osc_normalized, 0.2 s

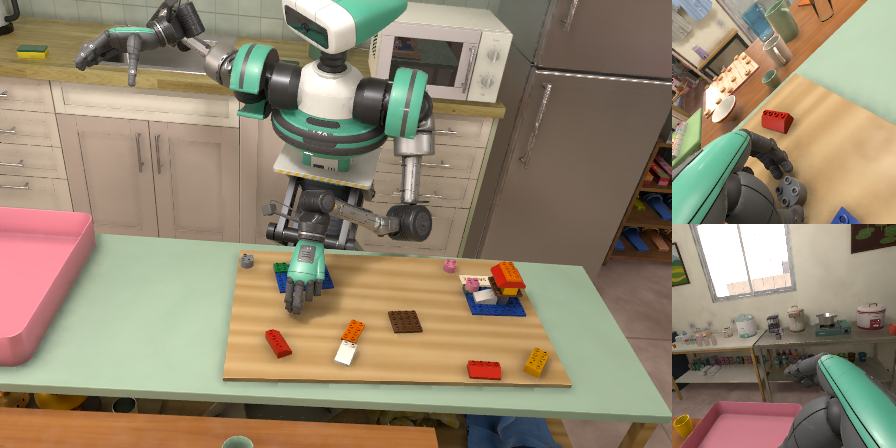R 388 -426 1225, 77 -11 -63, 6 -97 24, 96, tips 15 -12 123, 21 106 124, 4 106 125, -13 107 122, -28 104 102. L 532 61 834, 0 0 -100, -100 -9 0, 36, tips 15 -21 125, 24 -72 125, 6 -73 125, -10 -40 66, -21 -39 59. Base. Camera 1468 273 1677, -83 -13 -55, -21 97 10

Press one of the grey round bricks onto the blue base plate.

[0.000, 0.000, 0.000, 0.000, 0.000, 0.000, -1.00, 0.000, 0.000, 0.000, 0.000, 0.000, 0.000, 0.000, 0.000, 0.000, 0.000, 0.000, 0.000, 0.000, 0.000, 0.000, 0.001, 0.002, -0.004, 0.000, 0.000, 0.000, 0.41, 0.001, -0.018, 0.000, 0.000, 0.022, 0.000, 0.000, 0.022, 0.000, 0.000, 0.000, 0.000, 0.000, 0.000, 0.000, 0.000, 0.000, 0.000]
